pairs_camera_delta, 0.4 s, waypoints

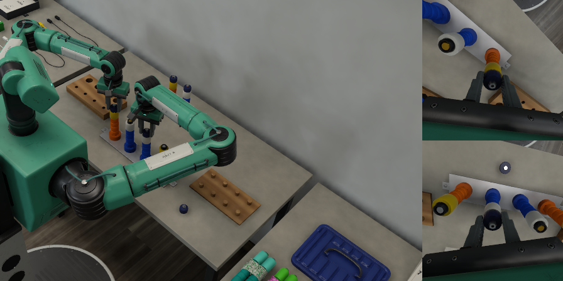R -237 -33 1838, -11 70 71, -94 -31 16, 31. L -372 -128 1910, -12 70 71, -97 -23 7, 31. Base. Camera 1477, 12 -70 -71

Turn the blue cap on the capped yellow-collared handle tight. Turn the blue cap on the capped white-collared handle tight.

R: position x=+1 y=+0 z=+0 rotation rx=-1.4 ry=+8.0 rz=+8.1 grip=-8 | L: position x=+0 y=+0 z=+0 rotation rx=-1.4 ry=+8.1 rz=+8.0 grip=-8 | base forward=+0 left=+0 turn_left=+0.0
